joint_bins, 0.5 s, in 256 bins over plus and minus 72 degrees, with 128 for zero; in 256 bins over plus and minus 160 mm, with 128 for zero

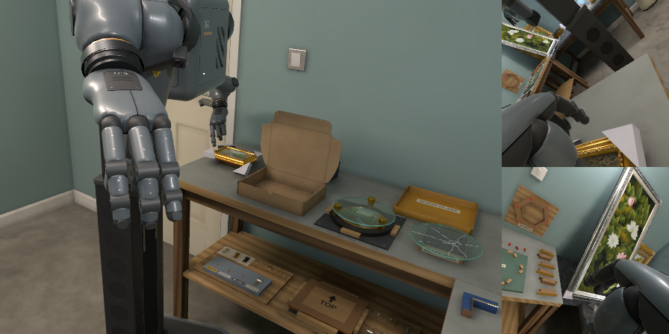R joints 0 22 62 131 16 -100 3, 271 -648 434, 13 -17 -98, 61 -77 21, 96, tips 17 -13 122, 29 106 123, 6 107 125, -18 107 121. L joints -56 33 41 87 98 -95 -146, -11 548 105, 22 -3 -98, -14 99 -7, 57, tips 17 3 124, 28 -97 126, 6 -44 74, -13 -40 66. Torso joints 837. Base. Camera 448 -993 622, -18 91 -36, 97 23 7

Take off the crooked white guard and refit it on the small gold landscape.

128 128 128 128 128 128 128 255 128 128 128 128 128 128 128 128 128 128 128 128 121 143 97 168 104 124 133 148 128 127 128 128 129 128 128 128 127 128 128 127 128 128 128 128
